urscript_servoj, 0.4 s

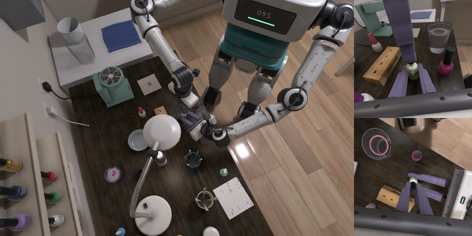R joints 93 36 -104 98 -89 78 -99, 470 -162 86, 0 0 -100, 34 94 0, 15. L joints 60 0 -81 40 -51 63 -95, 469 -167 21, -29 -81 -50, -94 34 0, 27. Torso joints 324. Base. Camera 859 44 994, -34 -22 -91, -46 89 -4
servoj([1.6260, 0.6333, -1.8145, 1.7071, -1.5546, 1.3564, -1.7272]) # right
rq_move(226) # right
servoj([1.0519, -0.0063, -1.4212, 0.6924, -0.8964, 1.0953, -1.6588]) # left
rq_move(201) # left
set_torso([0.324])
set_base([0.000, 0.000, 0.0000])

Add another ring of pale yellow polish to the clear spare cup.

servoj([1.6172, 0.6318, -1.8184, 1.7053, -1.5636, 1.3481, -1.7260]) # right
rq_move(186) # right
servoj([1.0519, -0.0057, -1.4213, 0.6936, -0.8965, 1.0946, -1.6584]) # left
rq_move(212) # left
set_base([0.000, 0.000, 0.0002])
